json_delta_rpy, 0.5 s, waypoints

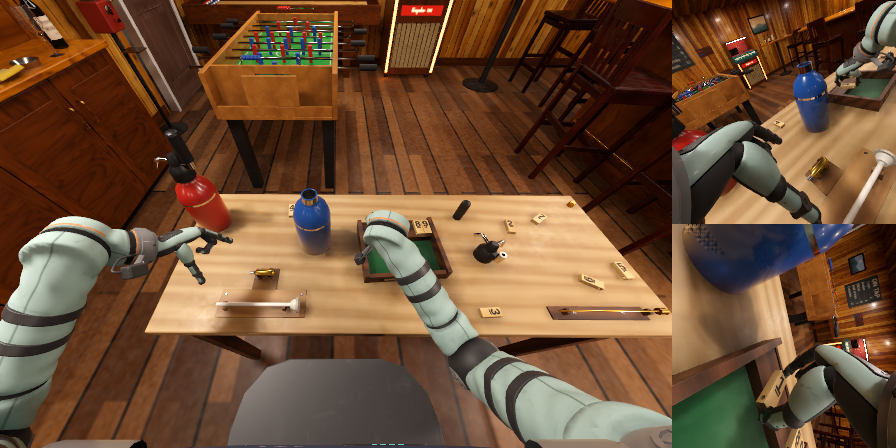R 491 -125 60, 12 -39 -91, 95 30 -1, 30, tips 13 10 104, 13 67 106, 5 38 52. L 364 258 153, -12 -40 -91, -96 29 0, 61, tips 13 11 103, 13 -89 104, 5 -37 62. Base. Head 0 46. Camera 136 2 581, 60 0 -80, 0 -100 0

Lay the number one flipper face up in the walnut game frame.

{"right": {"position": {"x": 37.2, "y": 35.4, "z": 1.2}, "rotation": {"roll": -0.3, "pitch": -0.7, "yaw": -13.5}, "grip": 0.18, "thumb": {"thumb_x": 0.8, "thumb_y": 11.6, "thumb_z": -1.0}, "index": {"index_x": 0.9, "index_y": -11.6, "index_z": -1.2}, "middle": {"middle_x": 0.0, "middle_y": 0.0, "middle_z": -0.1}}, "left": {"position": {"x": -0.2, "y": -0.6, "z": 0.0}, "rotation": {"roll": -0.1, "pitch": 0.1, "yaw": 0.0}, "thumb": {"thumb_x": -0.1, "thumb_y": -0.4, "thumb_z": 0.1}, "index": {"index_x": 0.4, "index_y": -0.1, "index_z": 0.3}, "middle": {"middle_x": 0.0, "middle_y": -0.1, "middle_z": 0.1}}, "base": {"forward": 0.1, "left": 0.2, "turn_left": 0.0}, "head": {"pan": -0.1, "tilt": 0.1}}
